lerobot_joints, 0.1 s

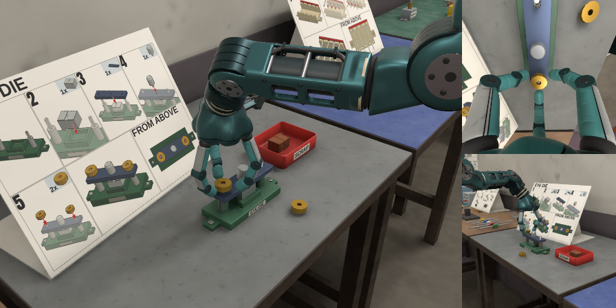R joints -34 10 79 -33 -65 -122, 440 177 80, 0 0 -100, -96 29 0, 41, tips 0 -29 152, 25 15 152, -25 14 152. Torso joints 828. Base. Camera -129 558 549, 70 -49 -52, -57 -82 0
{"j1.pos": -34.0, "j2.pos": 9.9, "j3.pos": 78.7, "j4.pos": -33.3, "j5.pos": -65.0, "j6.pos": -121.6, "grip.pos": 28, "thumb_x.pos": 0.0, "thumb_y.pos": -29.2, "thumb_z.pos": 152.1, "index_x.pos": 25.1, "index_y.pos": 14.5, "index_z.pos": 152.2, "middle_x.pos": -25.0, "middle_y.pos": 14.4, "middle_z.pos": 151.9, "t1.pos": 828.4, "forward.pos": 0.0, "left.pos": 0.0, "turn_left.pos": 0.0}

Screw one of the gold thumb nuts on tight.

{"j1.pos": -31.5, "j2.pos": 7.3, "j3.pos": 81.6, "j4.pos": -24.3, "j5.pos": -55.9, "j6.pos": -140.2, "grip.pos": 29, "thumb_x.pos": 0.0, "thumb_y.pos": -30.1, "thumb_z.pos": 152.3, "index_x.pos": 25.4, "index_y.pos": 14.4, "index_z.pos": 152.2, "middle_x.pos": -25.2, "middle_y.pos": 15.1, "middle_z.pos": 151.6, "t1.pos": 828.4, "forward.pos": 0.1, "left.pos": 0.0, "turn_left.pos": 0.0}
